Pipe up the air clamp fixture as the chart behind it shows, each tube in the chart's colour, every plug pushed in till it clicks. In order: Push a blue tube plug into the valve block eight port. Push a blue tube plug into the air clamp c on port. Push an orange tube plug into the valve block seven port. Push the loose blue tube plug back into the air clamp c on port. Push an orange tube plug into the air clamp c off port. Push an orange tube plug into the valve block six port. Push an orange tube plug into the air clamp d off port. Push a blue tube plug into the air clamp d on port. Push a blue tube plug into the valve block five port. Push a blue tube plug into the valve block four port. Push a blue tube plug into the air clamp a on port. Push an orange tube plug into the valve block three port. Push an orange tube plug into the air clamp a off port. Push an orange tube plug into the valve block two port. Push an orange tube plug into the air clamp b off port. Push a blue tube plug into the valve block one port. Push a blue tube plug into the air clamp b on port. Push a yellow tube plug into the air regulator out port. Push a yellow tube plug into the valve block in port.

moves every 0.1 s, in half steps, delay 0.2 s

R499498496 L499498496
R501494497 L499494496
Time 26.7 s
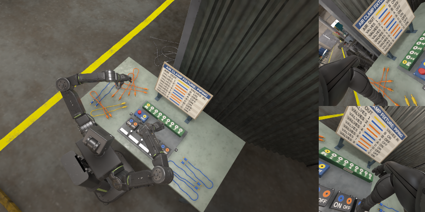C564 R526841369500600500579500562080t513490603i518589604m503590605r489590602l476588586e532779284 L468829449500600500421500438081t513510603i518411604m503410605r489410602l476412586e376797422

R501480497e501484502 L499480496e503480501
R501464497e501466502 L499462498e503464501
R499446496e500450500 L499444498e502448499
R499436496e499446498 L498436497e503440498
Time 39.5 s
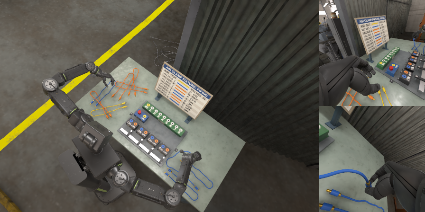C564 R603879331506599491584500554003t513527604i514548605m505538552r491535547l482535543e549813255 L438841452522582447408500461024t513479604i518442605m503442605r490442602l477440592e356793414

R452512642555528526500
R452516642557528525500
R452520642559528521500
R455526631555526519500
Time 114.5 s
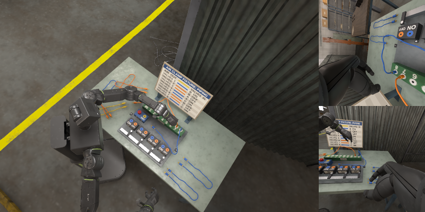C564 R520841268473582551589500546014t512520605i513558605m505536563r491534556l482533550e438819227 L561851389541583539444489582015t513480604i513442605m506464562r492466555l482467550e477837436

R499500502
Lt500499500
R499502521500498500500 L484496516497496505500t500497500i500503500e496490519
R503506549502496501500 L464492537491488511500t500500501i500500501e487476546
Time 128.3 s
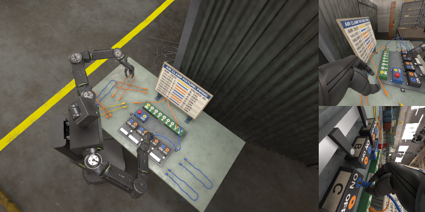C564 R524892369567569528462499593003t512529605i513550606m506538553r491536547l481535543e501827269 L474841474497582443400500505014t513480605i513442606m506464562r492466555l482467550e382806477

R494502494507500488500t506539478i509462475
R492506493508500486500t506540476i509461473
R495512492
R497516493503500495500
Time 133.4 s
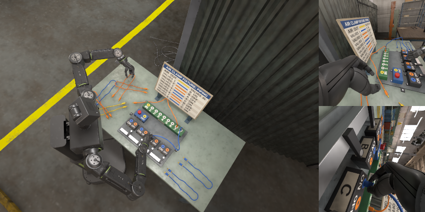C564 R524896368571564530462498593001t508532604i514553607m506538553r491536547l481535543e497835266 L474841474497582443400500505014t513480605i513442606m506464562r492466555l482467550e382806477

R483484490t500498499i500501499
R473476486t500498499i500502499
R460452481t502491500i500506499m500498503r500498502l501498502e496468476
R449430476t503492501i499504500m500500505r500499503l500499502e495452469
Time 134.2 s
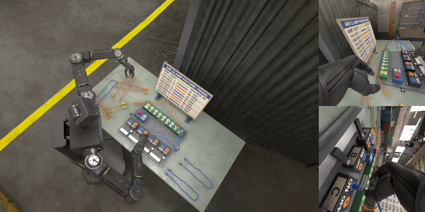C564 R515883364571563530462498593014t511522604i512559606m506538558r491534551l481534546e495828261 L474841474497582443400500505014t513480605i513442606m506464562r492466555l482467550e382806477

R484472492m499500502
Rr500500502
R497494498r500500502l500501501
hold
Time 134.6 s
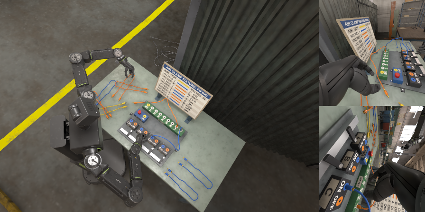C564 R511876362571563530462498593014t512521604i513558605m505537561r491534554l482532549e495823258 L474841474497582443400500505014t513480605i513442606m506464562r492466555l482467550e382806477

Rm500499501
hold
B500500503
B501501511
B503501523
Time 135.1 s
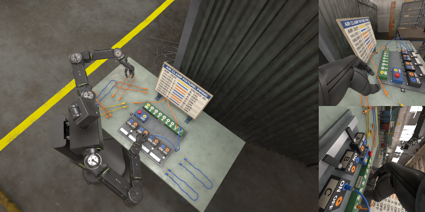C564 R511876362571563530462498593014t512521604i513558605m505536562r491534555l482533550e495823258 L474841474497582443400500505014t513480605i513442606m506464562r492466555l482467550e382806477

B505502536
B506503547
B507503556
B508503565
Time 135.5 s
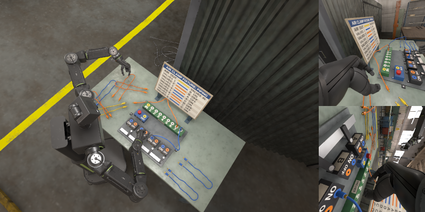C564 R511876372568563536455498589014t512521604i513558605m505536562r491534555l482533550e502823265 L465841480502582443400500496014t513480605i513442606m506464562r492466555l482467550e375806476

B509504571
B509505575
B510505577
B510505577
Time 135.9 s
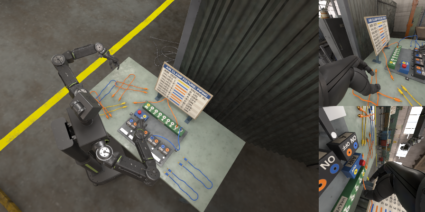C564 R508876395560563549438498578014t512521604i513558605m505536562r491534555l482533550e519823287 L441841492513582444403500477014t513480605i513442606m506464562r492466555l482467550e354806471

B509504574
B508504570
B508504564
B507503555
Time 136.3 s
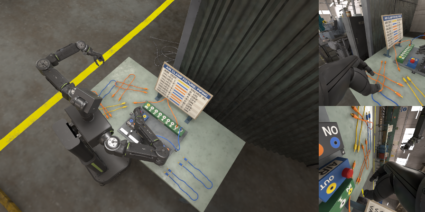C564 R500876418549564560423498564014t512521604i513558605m505536562r491534555l482533550e534823318 L415841499524582448409500458014t513480605i513442606m506464562r492466555l482467550e332806459

B506502545
B504502534
B503502522
B501501510
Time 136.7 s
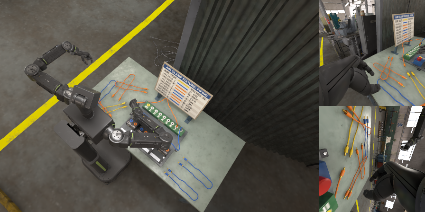C564 R489876435538564567414498550014t512521604i513558605m505536562r491534555l482533550e541823342 L392841501533582453418500443014t513480605i513442606m506464562r492466555l482467550e317806447

hold
hold
hold
hold
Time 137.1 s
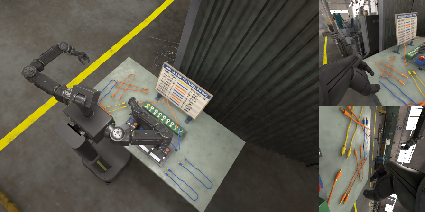C564 R486876439535563569412498547014t512521604i513558605m505536562r491534555l482533550e541823348 L387841500535582454420500439014t513480605i513442606m506464562r492466555l482467550e314806444

hold
hold
hold
R506496504491506505500
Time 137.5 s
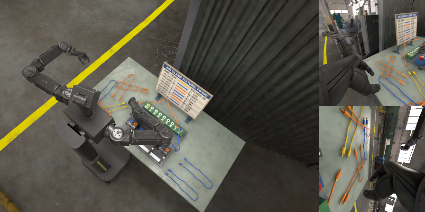C564 R487876439535563569412498547014t512521604i513558605m505536562r491534555l482533550e541823348 L387841500535582454420500440014t513480605i513442606m506464562r492466555l482467550e314806444

R513492512482514510500
R521490524469526519500
R529490534459534527500
R533494539452538533500
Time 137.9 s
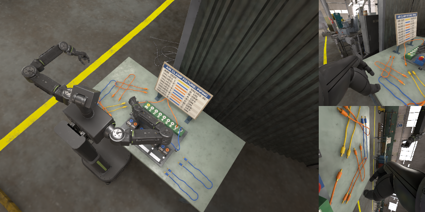C564 R488875440536569563414498551014t512521604i513558605m505536562r491534555l482533550e542821350 L387841500535582454420500440014t513480605i513442606m506464562r492466555l482467550e314806444

R533498539452540538500
R528506533455542541500
R526514527458544544500
R519526519461544547500
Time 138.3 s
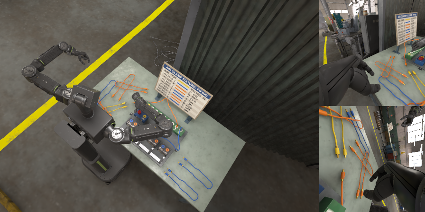C564 R492876445532586539425498566014t513521604i513558605m505536562r491534555l482533550e541811360 L387841500535582454420500440014t513480605i513442606m506464562r492466555l482467550e314806444

R516534516464542549500e490494533
R512544511467542552500
R511548507470542553500
R510550503473542556500
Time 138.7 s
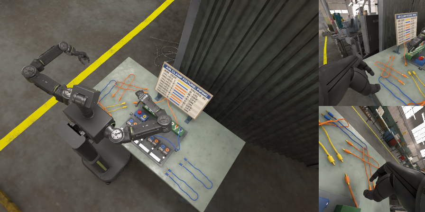C564 R495881448511599508446499584014t513521604i513558605m505536562r491534555l482533550e539807366 L387841500535582454420500439014t513480605i513442606m506464562r492466555l482467550e314806444

R511552500475542557500
R513552500480544560500
R510554499484542558500
R510550499489540555500
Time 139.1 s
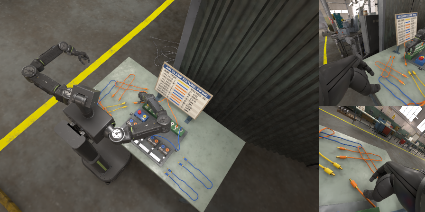C564 R496889449479598493468500595014t513521604i513558605m505536562r491534555l482533550e539813368 L387841500535582454420500439014t513480605i513442606m506464562r492466555l482467550e314806444

R508544497493534547500
R508534497496526537500
R505526496499520528500
R503516497500512517500
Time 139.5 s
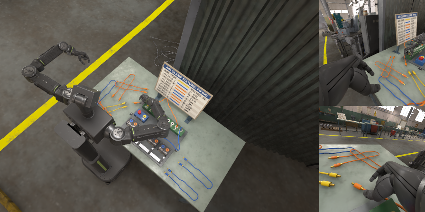C564 R496896449452588494488500599014t513521604i513558605m505536562r491534555l482533550e538827364 L387841500535582454420500439014t513480605i513442606m506464562r492466555l482467550e314806444

hold
hold
hold
hold
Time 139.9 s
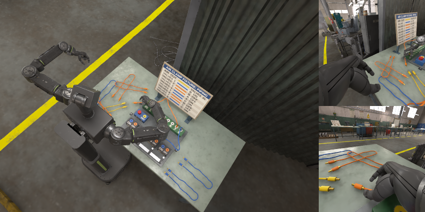C564 R497900449441581498496500600014t513521604i513558605m505536562r491534555l482533550e537834361 L387841500535582454420500440014t513480605i513442606m506464562r492466555l482467550e314806444

hold
R491504499
R482508502
R466518505500502500500
R456526509
R455534509
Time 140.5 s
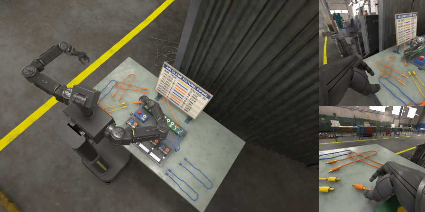C564 R495901450441581498496500600014t513521604i513558605m505536562r491534555l482533550e537834361 L387841500535582454420500440014t513480605i513442606m506464562r492466555l482467550e314806444

R460540507e485516531
R472540504
R485534501
R495524498
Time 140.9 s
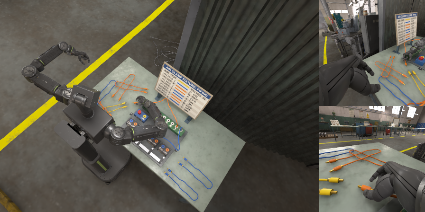C564 R488906452441581498497500600014t513521604i513558605m505536562r491534555l482533550e535836366 L387841500535582454420500440014t513480605i513442606m506464562r492466555l482467550e314806444

hold
hold
hold
hold
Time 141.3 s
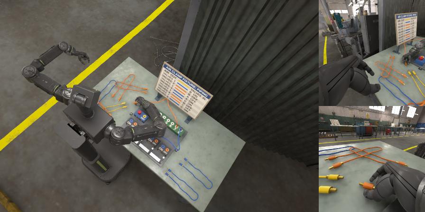C564 R487910452441581498497500600014t513521604i513558605m505536562r491534555l482533550e533839367 L387841500535582454420500440014t513480605i513442606m506464562r492466555l482467550e314806444

hold
R499498498
hold
hold
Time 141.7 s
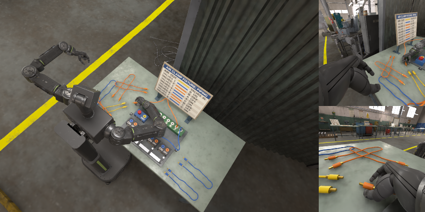C564 R487910452441581498497500600014t513521604i513558605m505536562r491534555l482533550e533839368 L387841500535582454420500440014t513480605i513442606m506464562r492466555l482467550e314806444

hold
R499504498
R499506498t500502500i500498500
R497506499t500505500i500496500
hold
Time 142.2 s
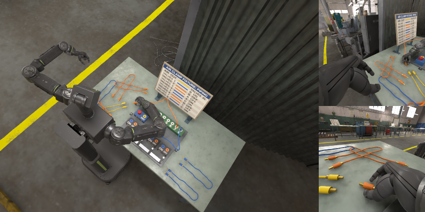C564 R487911452441581498497500600014t513521604i513558605m505536562r491534555l482533550e533839368 L387841500535582454420500440014t513480605i513442606m506464562r492466555l482467550e314806444

R499502498t500504500i500496500
Rt500504500i500496500
Rt500504500i500496500
Rt499504500i500495500
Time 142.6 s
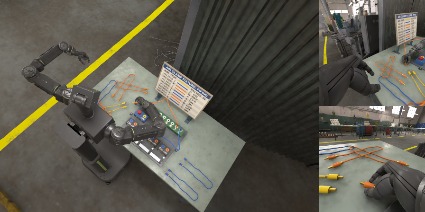C564 R486911452441581498497500600007t513525604i513555605m505536562r491534555l482533550e533840368 L387841500535582454420500440014t513480605i513442606m506464562r492466555l482467550e314806444

Rt499501500i500498500
Rt501512496i502488496m500500499r500500499
Rt502523491i504478491m500500497r500500497l501500498
Rt503529486i506472486
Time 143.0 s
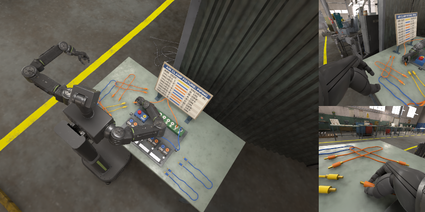C564 R486911452441581498497500600004t513527605i513552606m505536562r491534555l482533550e533840368 L387841500535582454420500440014t513480605i513442606m506464562r492466555l482467550e314806444

Rt502526489i505475488m500500497
Rt503528487i505474486m500500497r500500498l501500498
R501496497r500500498
R501492497m500500497r500500498l500500498
Rt502525489i504476489r500500498l500500498
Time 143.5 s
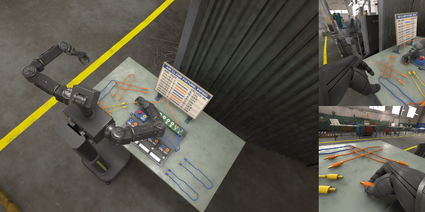C564 R486911452441581498497500600001t513529604i513550605m505536558r491534552l483533547e533840368 L387841500535582454420500440014t513480605i513442606m506464562r492466555l482467550e314806444

Rt501517494i503484494m500500498r500500498
Rt501514495i502487495m500500498r500501498l500501498
Rr500501498
Rm500501498
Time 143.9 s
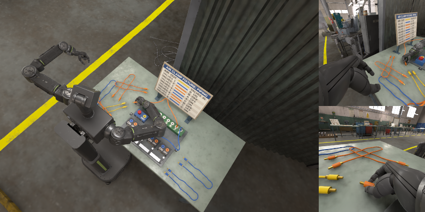C564 R487911452441581498497500600002t513529604i515550606m505537555r492534550l482533545e533839368 L387841500535582454420500440014t513480605i513442606m506464562r492466555l482467550e314806444

Rr500501498l500501499
hold
hold
R500472494501498497500t501516495i502484494r500501500
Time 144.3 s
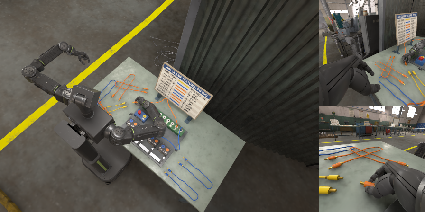C564 R487911452441581498497500600002t513529604i514551606m505537553r492535547l482534543e533839368 L387841500535582454420500440014t513480605i513442606m506464562r492466555l482467550e314806444

R501444491502496495500t502519493i503481492
R502402482502492489500i503480492e528400503
R506372475502488482500t503523490i500477489
R508352470502484476500t505526488i498475487
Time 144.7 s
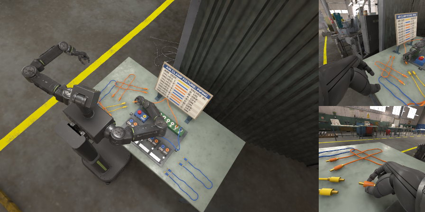C564 R487905452442582498496499600001t512530604i521549606m505537553r492536547l482535543e534836368 L387841500535582454420500440014t513480605i513442606m506464562r492466555l482467550e314806444

R507344466502482474500t506530485i506470484
R507342464503482473500t506534482i507467481e510372463
R506342462504480475500t507537478i508465477e504388452
R506342462504480475500t508538477i508464476
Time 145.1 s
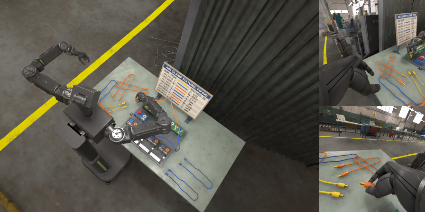C564 R488882447454589496488499599001t511530604i513550605m505537553r492536547l482535543e539814366 L387841500535582454420500440014t513480605i513442606m506464562r492466555l482467550e314806444

R508342461506480475500
R510342461506480475500
R512346456507480472500e492438439
R523358437509478471500e492450422
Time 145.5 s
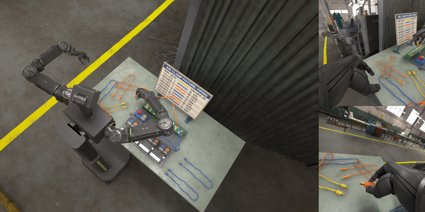C564 R490857442468595495478497597001t511530604i513550605m505537553r492536547l482535543e539796357 L387841500535582454420500440014t513480605i513442606m506464562r492466555l482467550e314807444

R535376418511478471500e492466403
R552410393511478471500
R564444374511478471500
R574476364512478473500
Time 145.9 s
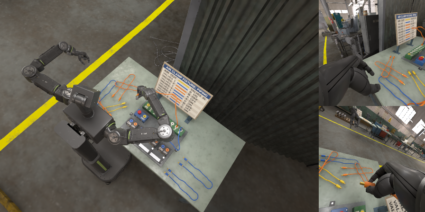C564 R494836434482598497468497595001t511530604i513550605m505537553r492536547l482535543e538787344 L387841500535582454420500440014t513480605i513442606m506464562r492466555l482467550e314806444

R577498361510480475500
R579510361510480475500
R578516359510482475500
R578516359513482476500
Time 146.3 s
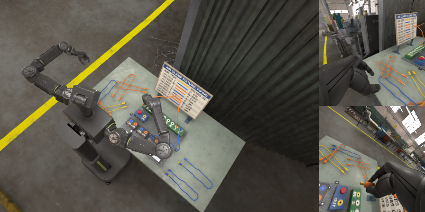C564 R505830413498600504457495590001t511530604i513550605m505537553r492536547l482535543e537796320 L387841500535582454420500440014t513480605i513442606m506464562r492466555l482467550e314807444

R578518359513482476500
R578518359514482478500
R580518358512482479500e402576407
R580518358514482478500e396544415
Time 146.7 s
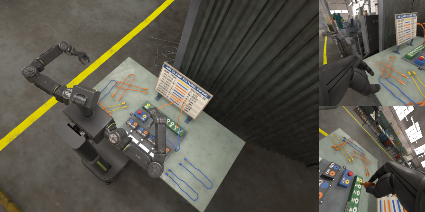C564 R521833388511598514446494584001t510530604i513550605m505537553r492536547l482535543e526814297 L387841500535582454420500440014t513480605i513442606m506464562r492466555l482467550e314807444

R580518358514482478500e397514422
R579518356514482478500e399484429
R579516356516484478500e407456439
R579518356516484480500e414434447
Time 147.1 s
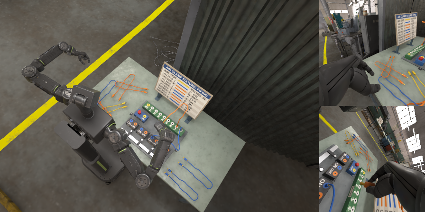C564 R534836366521595525437493578001t510530604i513550605m505537553r492536547l482535543e510824282 L387841500535582454420500440014t513480605i513442606m506464562r492466555l482467550e314806444

R576526359518482479500e429420459
R557550370523480475500e435432472
R531580388527478474500e439452477
R489606425527478474500e440482479
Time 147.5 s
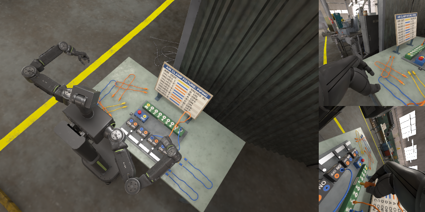C564 R547839344527589537429492570001t510530604i513550605m505537553r492536547l482535543e495816273 L387841500535582454420500440014t513480605i513442606m506464562r492466555l482467550e314806444

R454622465526480476500e441514482 Le500496500
R430628499523482481500e442538486
R417630518522484484500e446554491
R416628533523484486500e456560496
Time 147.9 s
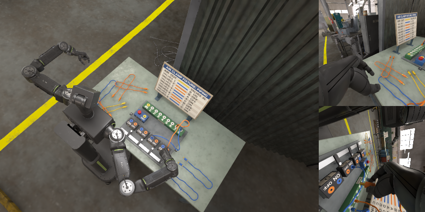C564 R547854333533578553421493561001t510530604i513550605m505537553r492536547l482535543e485812270 L387841500535582454420500440014t513480605i513442606m506464562r492466555l482467550e314806444

R420626545523484488500
R441616569519486489500e493576511
R464598593514488493500e524576519
R494568604509492495500
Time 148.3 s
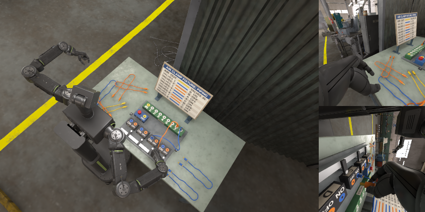C564 R532878339534566567414492551001t510530604i513550605m505537553r492536547l482535543e477822269 L387841500535582454420500440014t513480605i513442606m506464562r492466555l482467550e314806444

R516540600
R524520583t510537477
R524508564
R515502537
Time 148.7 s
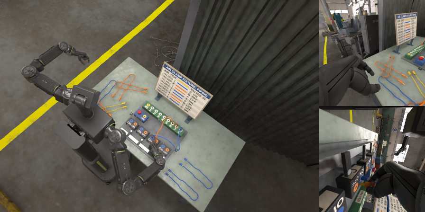C564 R531889356533561572412492547001t510530604i513550605m505537553r492536547l482535543e484833272 L387841500535582454420500440014t513480605i513442606m506464562r492466555l482467550e314806444

R508500516
Rt509534480i508466478
Rt508527486i506472485m500501499r499500499l500501499
Rt507520492i504479491
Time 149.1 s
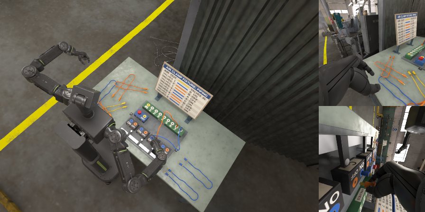C564 R533890362533561572412492547001t511530604i513550605m505537553r492536547l482535543e491835275 L387841500535582454420500440014t513480605i513442606m506464562r492466555l482467550e314806444

Rt506519492i504481492
Rt503519492
Rt500519492l500500501
hold
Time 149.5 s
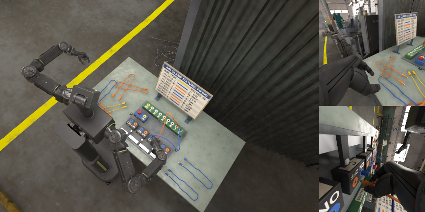C564 R533890362533561572412492547002t515529604i513550605m505538552r491536546l481536542e491835275 L387841500535582454420500440014t513480605i513442606m506464562r492466555l482467550e314806444

hold
Rt499519493m500500501
hold
hold
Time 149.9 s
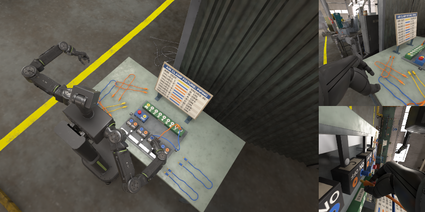C564 R533890362533561572412492547002t516529604i513550605m505538552r491536546l481536543e491835275 L387841500535582454420500440014t513480605i513442606m506464562r492466555l482467550e314806444

hold
Rt499520493
hold
hold
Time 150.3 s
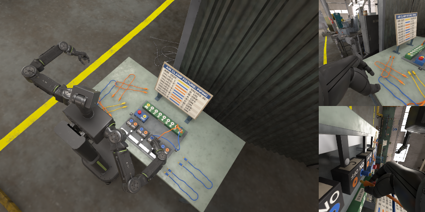C564 R533890362533561572412492547003t514529605i513550605m505538553r491536546l481536543e491835275 L387841500535582454420500440014t513480605i513442606m506464562r492466555l482467550e314806444

hold
hold
hold
hold
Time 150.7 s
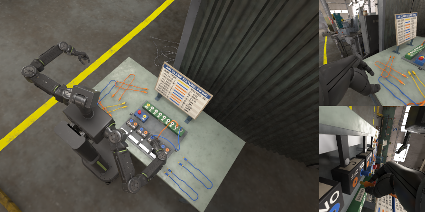C564 R533890362533561572412492547003t512529605i513550605m505538553r491536546l481536543e491835275 L387841500535582454420500440014t513480605i513442606m506464562r492466555l482467550e314806444

hold
R502510499
R504518499
R504518499
